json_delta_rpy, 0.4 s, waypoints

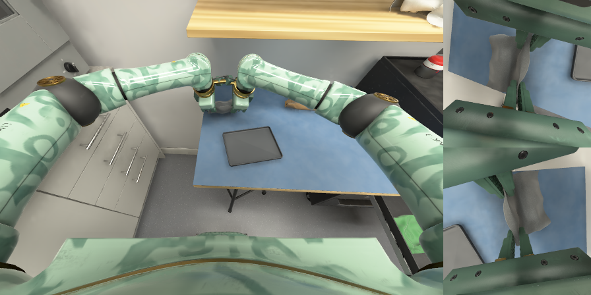R 623 -50 864, 29 17 -94, 96 0 29, 10. L 620 33 870, 29 -17 -94, -96 0 -30, 6. Base. Head 0 58. Camera 158 0 1302, 53 0 -85, 0 -100 0

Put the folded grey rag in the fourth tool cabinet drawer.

{"right": {"position": {"x": 1.2, "y": 0.6, "z": 2.8}, "rotation": {"roll": 0.6, "pitch": -1.2, "yaw": 0.3}, "grip": 0.05}, "left": {"position": {"x": 0.5, "y": -0.1, "z": 1.3}, "rotation": {"roll": 0.5, "pitch": -0.5, "yaw": 0.0}, "grip": 0.07}}
